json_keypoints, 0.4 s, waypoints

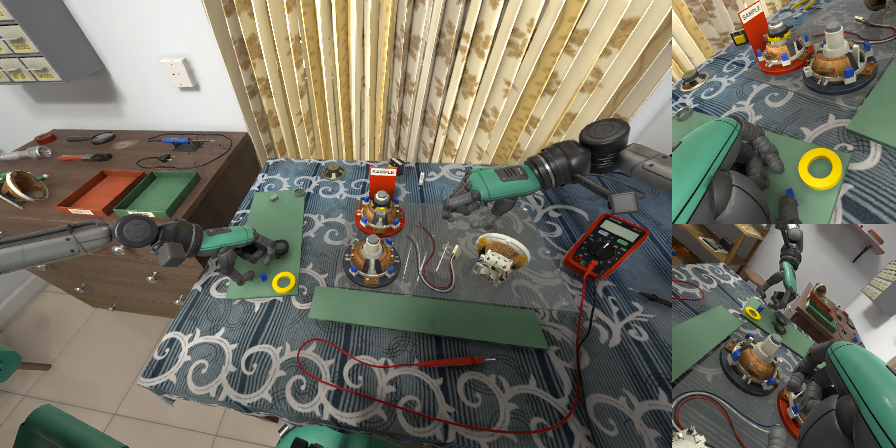R 543 -75 106, -9 33 -94, -26 90 34, 22, tips 17 21 106, 17 73 108, 6 44 74, -10 40 66, -22 39 59. L 381 284 40, -9 -33 -94, -91 41 -6, 11, tips 17 -28 106, 18 -65 108, 6 -44 74, -10 -40 66, -21 -39 60. Base. Head 18 36. Camera 172 27 472, 63 25 -73, 30 -95 -6
{"right": {"points": [554.2, -115.1, 218.9, 548.4, -94.1, 99.1, 537.7, -56.5, 113.4], "thumb": [16.8, 21.4, 106.2], "index": [16.7, 72.6, 107.6], "middle": [6.3, 43.6, 74.0], "ring": [-10.0, 40.0, 65.7], "little": [-21.5, 38.8, 59.2]}, "left": {"points": [391.8, 323.3, 152.3, 366.8, 290.0, 38.7, 395.3, 277.2, 40.5], "thumb": [17.3, -28.3, 106.2], "index": [17.8, -65.4, 107.8], "middle": [6.3, -43.7, 74.2], "ring": [-9.7, -40.2, 65.8], "little": [-21.3, -38.8, 59.5]}, "base": [0.0, 0.0, 0.000], "head": [0.315, 0.627]}

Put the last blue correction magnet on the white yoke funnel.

{"right": {"points": [554.3, -115.2, 218.8, 548.4, -94.3, 98.9, 537.6, -56.3, 113.4], "thumb": [16.8, 21.2, 106.3], "index": [16.2, 73.1, 107.6], "middle": [6.3, 43.2, 73.9], "little": [-21.1, 38.9, 58.6]}, "left": {"points": [390.7, 322.4, 125.1, 365.8, 289.0, 11.5, 394.4, 276.4, 13.2], "thumb": [17.2, -28.1, 106.2], "index": [17.8, -64.6, 107.6], "middle": [6.3, -43.7, 74.3], "ring": [-9.7, -40.4, 65.8], "little": [-21.1, -38.8, 59.6]}, "base": [0.1, 0.0, 0.000]}
